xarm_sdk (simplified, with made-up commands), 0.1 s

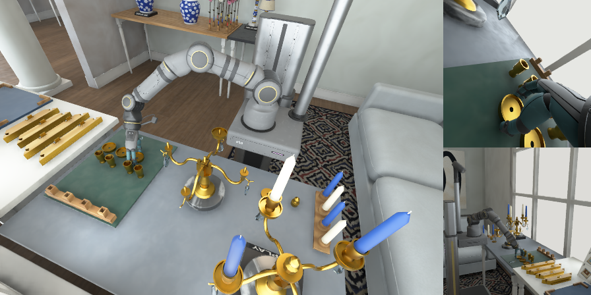R 350 -424 12, 0 0 -100, 97 26 0, 51, tips 13 7 105, 20 70 105, 5 71 105. Base. Camera 791 60 656, -69 -20 -70, -34 94 7
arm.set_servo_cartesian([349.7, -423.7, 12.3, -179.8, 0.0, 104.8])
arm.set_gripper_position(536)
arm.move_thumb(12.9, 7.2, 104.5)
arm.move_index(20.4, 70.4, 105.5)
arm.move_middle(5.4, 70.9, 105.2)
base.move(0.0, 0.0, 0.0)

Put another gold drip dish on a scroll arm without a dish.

arm.set_servo_cartesian([349.4, -423.8, 11.9, -179.6, 0.0, 104.8])
arm.set_gripper_position(381)
arm.move_thumb(12.9, 12.0, 104.5)
arm.move_index(19.9, 68.8, 105.5)
arm.move_middle(5.4, 68.5, 105.2)
base.move(-0.1, 0.0, 0.0)
